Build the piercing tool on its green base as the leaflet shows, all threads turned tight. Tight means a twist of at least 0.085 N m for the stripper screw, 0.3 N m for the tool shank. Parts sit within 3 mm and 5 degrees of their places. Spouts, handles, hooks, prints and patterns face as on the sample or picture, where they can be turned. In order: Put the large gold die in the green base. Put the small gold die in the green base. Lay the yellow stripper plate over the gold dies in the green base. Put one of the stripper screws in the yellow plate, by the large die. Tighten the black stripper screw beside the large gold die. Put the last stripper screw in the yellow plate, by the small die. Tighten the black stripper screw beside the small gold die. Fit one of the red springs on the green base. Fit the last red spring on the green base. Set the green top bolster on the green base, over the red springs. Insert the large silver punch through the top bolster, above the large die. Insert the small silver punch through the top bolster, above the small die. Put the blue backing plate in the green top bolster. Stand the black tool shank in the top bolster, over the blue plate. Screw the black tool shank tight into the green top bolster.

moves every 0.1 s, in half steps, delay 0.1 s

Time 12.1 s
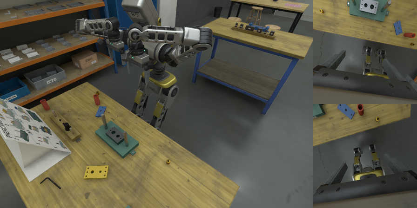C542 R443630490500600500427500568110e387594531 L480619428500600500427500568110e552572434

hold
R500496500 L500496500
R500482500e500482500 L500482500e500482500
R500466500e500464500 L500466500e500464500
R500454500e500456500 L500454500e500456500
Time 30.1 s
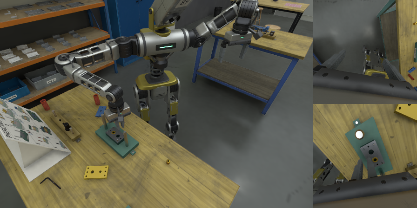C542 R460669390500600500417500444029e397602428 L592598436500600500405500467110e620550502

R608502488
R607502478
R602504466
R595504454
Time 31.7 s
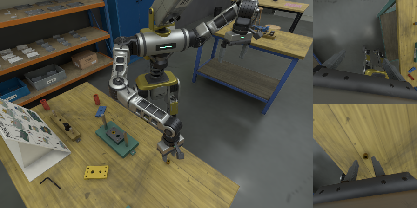C542 R518681355500600500417500444040e462612398 L592597436500600500405500468110e620550502

hold
hold
hold
R498510496
R496520495
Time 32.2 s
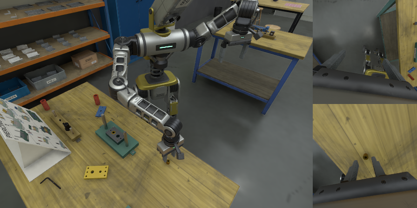C542 R518682354500600500417500444040e462613398 L592598436500600500405500468110e620551502

R497528498
R498530499
R500526500
R501518498
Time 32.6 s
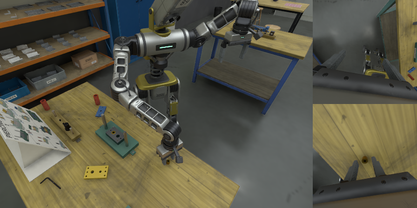C542 R517688354500600500417500444040e463615398 L592598436500600500405500468110e620551502

R501508498
hold
hold
R500500500500500500460
hold
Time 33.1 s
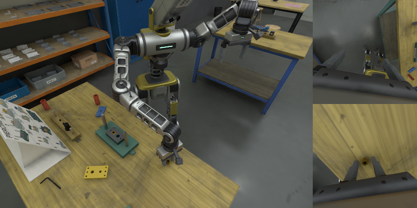C542 R517689354500600500417500444040e464616399 L592598436500600500405500468110e620551502

hold
hold
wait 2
R500488500
R500470500
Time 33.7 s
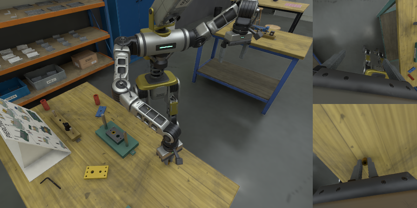C542 R517689354500600500417500444017e464616399 L592598436500600500405500468110e620551502

R497440501
R494418506
R480416525
R464428548e424456499
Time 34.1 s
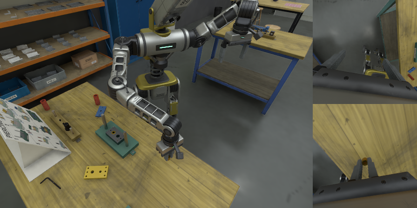C542 R517677354500600500417500444017e460611397 L592598436500600500405500468110e620551502

R447452569
R436478580
R427492582
R423492578
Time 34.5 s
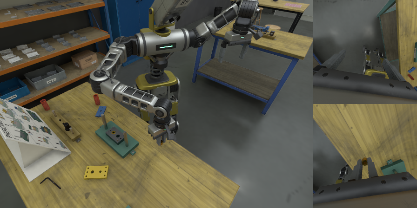C542 R508667365500600499417500444017e441604398 L592598436500600500405500468110e620550502

R416492566
R405492553
R398492537
R393492522
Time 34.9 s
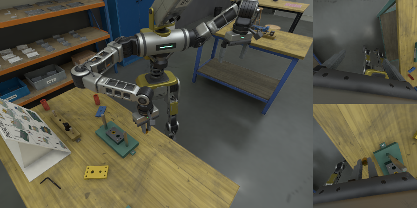C542 R488664382500600500417500444017e420603407 L592598436500600500405500468110e620550502

R391492511
R393494503
R404510501
R421530499
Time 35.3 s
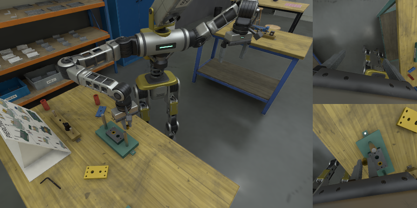C542 R465662385500600500417500444017e403601421 L592598436500600500405500468110e620550502

R453550500
R481560500
R496550500
R501530498
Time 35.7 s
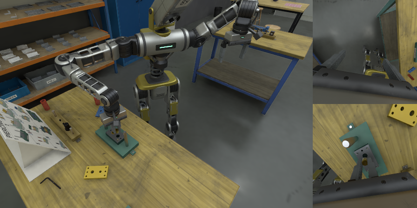C542 R453672385500600501417500444017e397603428 L592598436500600500405500467110e620550502

R502514501
hold
R500500500
hold
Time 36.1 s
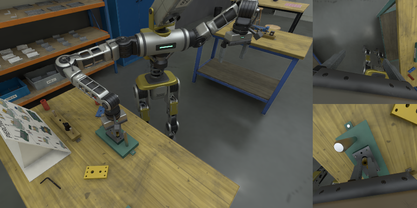C542 R453676385500600500417500444017e398604427 L592598436500600500405500468110e620550502

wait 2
R501504498
R501510498
R500514500
R500514500
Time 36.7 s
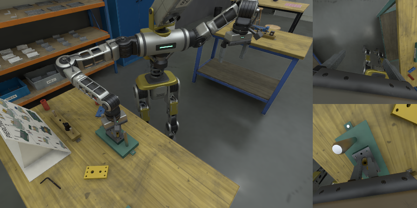C542 R454677385500600500417500444017e398604427 L592598436500600500405500468110e620550502

R500514500
R500514500
hold
hold
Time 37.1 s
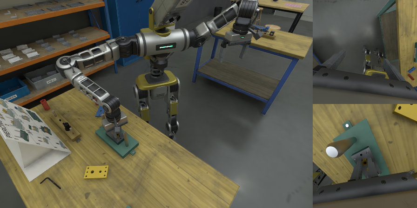C542 R454680385500600500417500444017e398605427 L592598436500600500405500468110e620550502

hold
hold
R500502500498500499511
hold
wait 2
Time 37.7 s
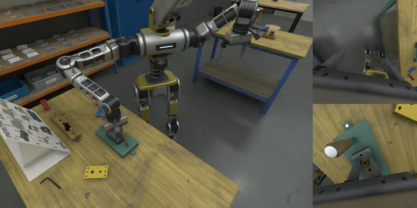C542 R454680385500600500417500444028e398605427 L592598436500600500405500468110e620550502

R500498500
R500492500
R500486500
R500484500
R500484500
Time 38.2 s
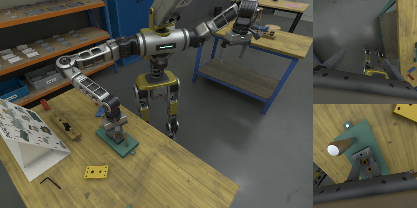C542 R454679385500600500417500444028e398604427 L592598436500600500405500467110e620550502

hold
hold
R500500500
R500500500502500501480
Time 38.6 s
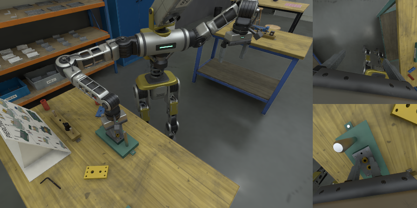C542 R454677385500600500417500444028e398604428 L592598436500600500405500468110e620550502

hold
hold
hold
R500504500
R500510500
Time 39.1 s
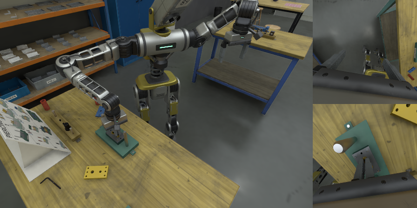C542 R454677385500600500417500444005e398604427 L592598436500600500405500468110e620550502

R500514500
R500516500e503496495
R500520500
R500522500
